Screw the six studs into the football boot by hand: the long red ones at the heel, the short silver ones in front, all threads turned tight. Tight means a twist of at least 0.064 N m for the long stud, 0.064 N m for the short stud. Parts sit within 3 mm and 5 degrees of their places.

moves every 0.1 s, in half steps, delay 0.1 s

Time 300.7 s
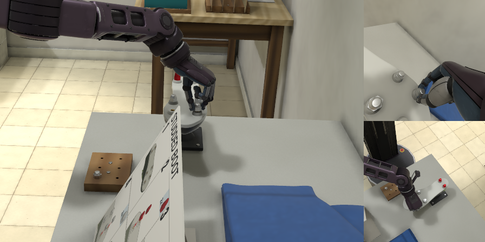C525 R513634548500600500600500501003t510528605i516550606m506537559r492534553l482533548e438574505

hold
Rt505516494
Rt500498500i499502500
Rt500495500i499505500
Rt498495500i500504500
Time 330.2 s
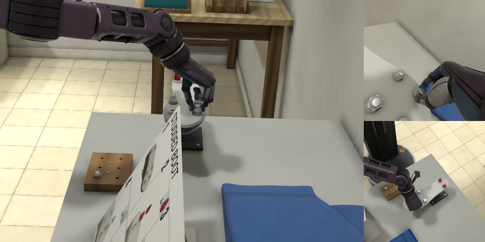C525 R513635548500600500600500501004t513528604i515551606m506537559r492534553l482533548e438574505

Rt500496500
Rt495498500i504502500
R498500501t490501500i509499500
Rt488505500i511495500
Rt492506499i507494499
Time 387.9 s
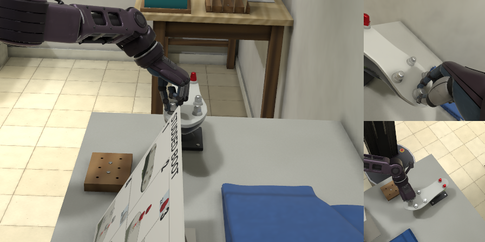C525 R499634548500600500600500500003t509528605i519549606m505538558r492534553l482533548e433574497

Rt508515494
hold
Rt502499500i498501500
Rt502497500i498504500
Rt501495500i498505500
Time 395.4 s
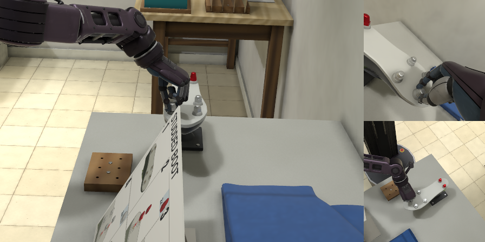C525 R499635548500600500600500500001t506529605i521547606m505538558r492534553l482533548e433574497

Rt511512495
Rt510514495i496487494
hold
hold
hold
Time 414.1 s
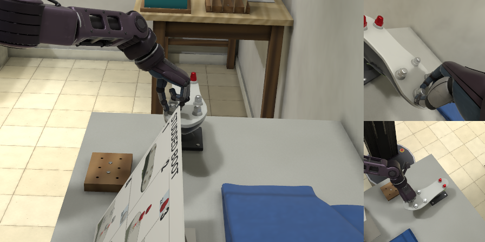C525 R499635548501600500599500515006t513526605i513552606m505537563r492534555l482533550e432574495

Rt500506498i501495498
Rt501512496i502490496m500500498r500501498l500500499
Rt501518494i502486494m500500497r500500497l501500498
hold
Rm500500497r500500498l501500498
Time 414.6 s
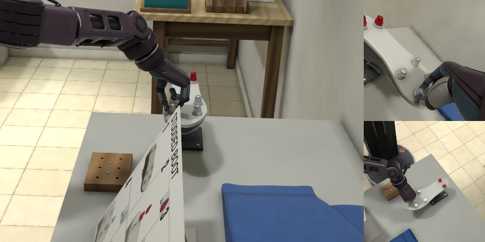C525 R499635548501600500599500515004t513527604i513550605m505537560r492534553l482533548e432574495

Rr500500498l500500498
Rm500500497r500500498
hold
R499498503500504500500m500500497r500500498l500500498
R499498503500514500500
R499498503500526500500
R499498503500532500500t502516495m500500498r500501498l500501498
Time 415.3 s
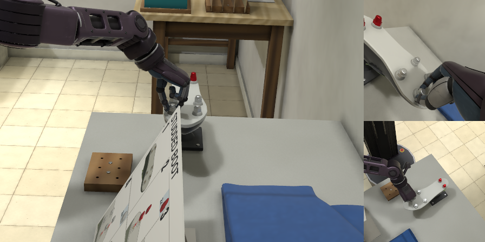C525 R499635548500600500599500511004t512527604i513550605m505537556r492534550l482533545e432574496

R498498501500532500500
R498498501500532500500
R498498501500532500500t504516495m500501498r499501499l500501499
R498498501500534500500
R498498501500534500500e516496522
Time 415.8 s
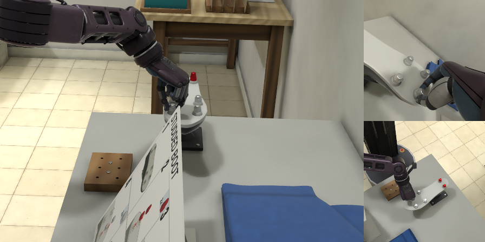C525 R499635548500600500599500484004t510527604i513550605m505537554r492535548l482534543e435575499

R498498501498534501500t507516495r500501500
R496498501498534501500
R496498501500532500500
R496498501500530500500t510516495
R496498501500520500500
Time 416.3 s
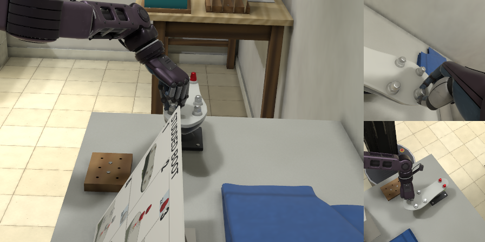C525 R499635548500600500590500457004t508528604i514550605m505538552r492536547l482535543e438575505

R496498501
Rt512516495
hold
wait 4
R496492501t508510497i500492497
R496484501t501502500i500499500
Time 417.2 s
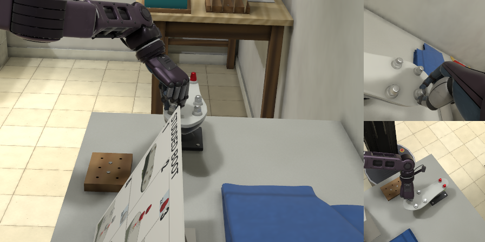C525 R499635548500600500586500449004t507528604i514550605m505538552r492536547l482535543e439575506

R496466501t500498500i500502500e498462501
R494444500499498498500t500496500i500503500e495436498
R480426497500490500500t501492500i500507500m500500501r500499501l500500501e485418488
R464422488500484500500t502481500i499519500m500497503r500499504e468410471
R439428473500478500500t503474500i499527500m500498506r500499503l500498504e446406451
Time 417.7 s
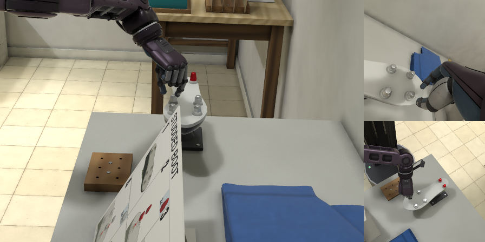C525 R497624547501600500588500453012t508522604i514555606m505538553r492535548l482535543e438565505

R416440462498472501500t503479500m500499507r500499506l500499503e429424434
R403448456499470503500t503487500m500501506l501498505e415452418
R401452457499470503500m500501504r500499504
R414458463501470502500r500500502l501499503
R428464471499470503500
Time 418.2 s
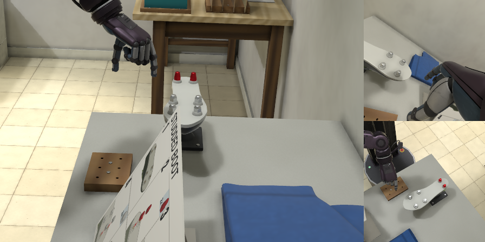C525 R477610537501600500597499474048t512498605i513580605m505537561r492534555l482533549e421549489

R448474479499470503500m500500501
R464482488498470501500
R481492494500480500500
hold
hold
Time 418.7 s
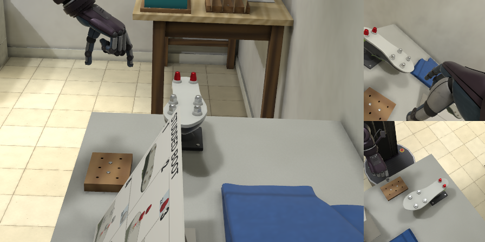C525 R467605533501600500600499495049t512497605i513580605m505537562r492534555l482532550e406552478

hold
hold
hold
R498500501
hold
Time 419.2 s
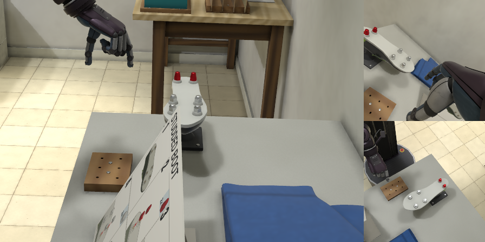C525 R467605533500600500600500495049t512497605i513580605m505537562r492534555l482532550e406552477

hold
hold
hold
hold
hold
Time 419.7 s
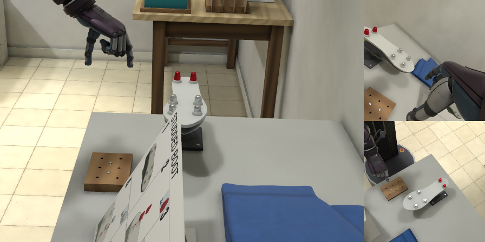C525 R467605533500600500600500495049t512497605i513580605m505537562r492534555l482532550e406552477

done
